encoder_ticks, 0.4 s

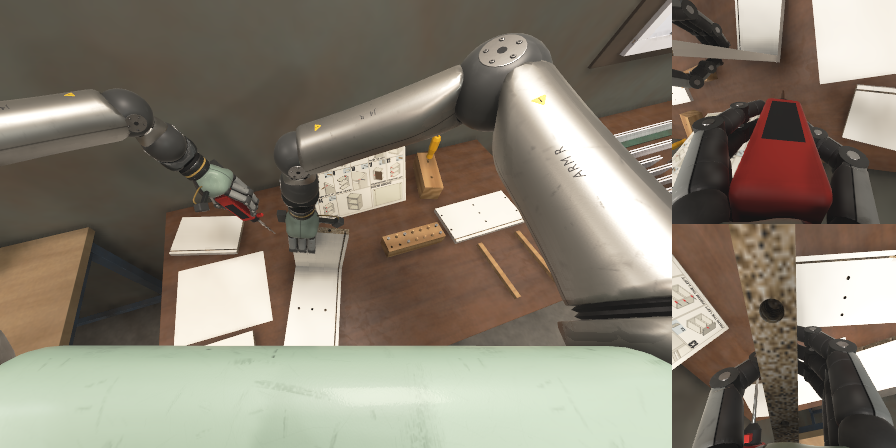R joints 99 -3 -116 94 -60 7 9, 445 88 184, 0 6 -100, -100 3 0, 9, tips 0 -14 144, 23 13 147, 0 13 146, -23 12 147. L joints 103 57 -118 101 -55 22 46, 522 252 235, -2 -41 -91, 2 91 -41, 35, tips 0 24 143, 23 -28 147, 0 -29 146, -23 12 137. Torso joints 841. Base. Head 0 57. Camera 127 4 773, 54 0 -84, 0 -100 0
3176,2016,732,3122,1370,2123,2152,9,0,-14,144,23,13,147,0,13,146,-23,12,147,3222,2694,704,3198,1420,2294,2568,35,0,24,143,23,-28,147,0,-29,146,-23,12,137,841,0,0,2048,2049,2700

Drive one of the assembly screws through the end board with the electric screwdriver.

3173,1955,724,3066,1340,2144,2152,0,0,23,119,23,-11,135,0,-9,135,-23,-10,136,3222,2693,705,3199,1419,2294,2570,21,0,-13,123,23,-2,138,0,-3,138,-23,12,137,841,0,0,2048,2049,2700
